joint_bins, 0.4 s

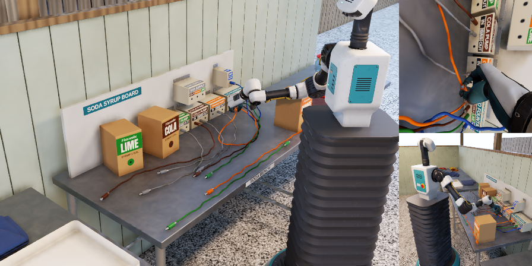R joints -9 46 92 7 -56 2, 379 -594 87, -15 -61 -78, 99 -3 -17, 2, tips 15 35 124, 16 59 125, 6 45 63, -10 43 56, -22 42 50. Torso joints 432. Base. Camera 630 1645 1053, -2 -90 -44, -100 2 1

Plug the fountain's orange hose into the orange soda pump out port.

126 139 135 153 134 69 0 128 128 128 128 128 128 128 128 128 128 128 128 128 128 128 128 128 128 128
